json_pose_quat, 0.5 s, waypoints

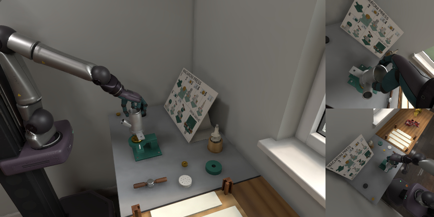R 477 -70 222, 0 0 -100, 100 8 0, 52, tips 15 14 125, 24 81 126, 6 81 125, -10 42 56, -22 42 51. Base. Camera 403 -882 700, 22 84 -50, 96 -28 -5
{"arm": {"position": [0.477, -0.070, 0.222], "rotation": [0.001, -0.679, -0.734, -0.001], "gripper": 0.052, "thumb": [0.015, 0.014, 0.125], "index": [0.024, 0.081, 0.126], "middle": [0.006, 0.081, 0.125], "ring": [-0.010, 0.042, 0.056], "little": [-0.022, 0.042, 0.051]}, "base": [0.000, 0.000, 0.000]}

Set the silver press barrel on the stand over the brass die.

{"arm": {"position": [0.469, -0.087, 0.212], "rotation": [0.000, -0.702, -0.712, 0.001], "gripper": 0.038, "thumb": [0.017, 0.044, 0.118], "index": [0.023, 0.065, 0.123], "middle": [0.006, 0.065, 0.122], "ring": [-0.011, 0.043, 0.056], "little": [-0.021, 0.041, 0.052]}}
